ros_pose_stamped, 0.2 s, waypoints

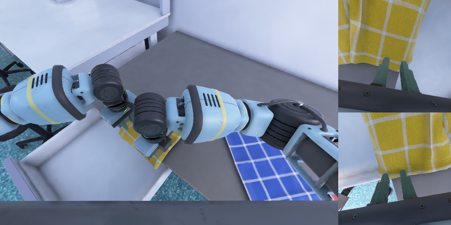R 387 33 798, 4 -3 -100, 77 -63 5, 23. L 484 145 799, 5 -3 -100, -77 64 -6, 23. Base. Head 0 54. Camera 199 -1 1265, 58 0 -81, 0 -100 0
right_pose: {position: {x: 0.3869, y: 0.0333, z: 0.7979}, orientation: {x: 0.903, y: 0.428, z: 0.010, w: 0.020}}
right_gripper: {position: 0.0231}
left_pose: {position: {x: 0.4837, y: 0.1452, z: 0.7989}, orientation: {x: -0.424, y: 0.905, z: -0.026, w: 0.017}}
left_gripper: {position: 0.0233}
base: {forward: 0.0000, left: 0.0000, turn_left: 0.000}
head: {pan: -0.001, tilt: 0.951}

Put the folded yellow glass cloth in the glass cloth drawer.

right_pose: {position: {x: 0.3846, y: 0.0264, z: 0.8305}, orientation: {x: 0.899, y: 0.427, z: 0.040, w: 0.085}}
right_gripper: {position: 0.0296}
left_pose: {position: {x: 0.4899, y: 0.1491, z: 0.8325}, orientation: {x: -0.422, y: 0.901, z: -0.092, w: 0.043}}
left_gripper: {position: 0.0296}
base: {forward: -0.0003, left: -0.0001, turn_left: 0.000}
head: {pan: -0.001, tilt: 0.945}
